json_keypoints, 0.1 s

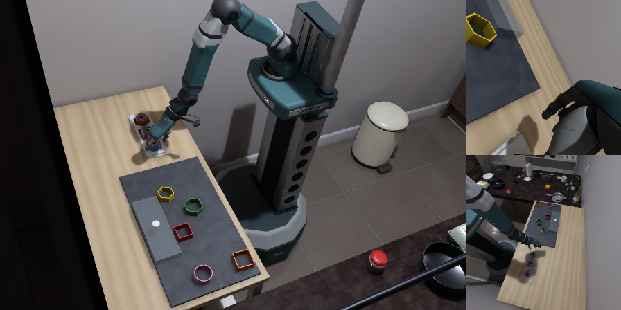R 567 25 881, 11 -20 -97, 95 31 4, 46, tips 15 5 124, 15 88 126, 7 44 74. Base. Camera 1026 1269 2287, -37 -57 -73, -89 43 12
{"arm": {"points": [554.3, 48.7, 997.4, 535.5, 14.2, 879.3, 598.5, 35.0, 881.8], "thumb": [14.6, 4.6, 124.4], "index": [14.8, 88.1, 125.9], "middle": [6.6, 43.9, 73.8]}, "base": [0.0, 0.0, 0.000]}

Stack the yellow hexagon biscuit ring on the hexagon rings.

{"arm": {"points": [549.7, 102.7, 995.3, 545.8, 55.4, 880.2, 603.0, 88.5, 883.7], "thumb": [14.6, 4.4, 124.4], "index": [14.8, 87.8, 125.9], "middle": [6.6, 44.1, 73.5]}, "base": [0.1, 0.0, 0.000]}
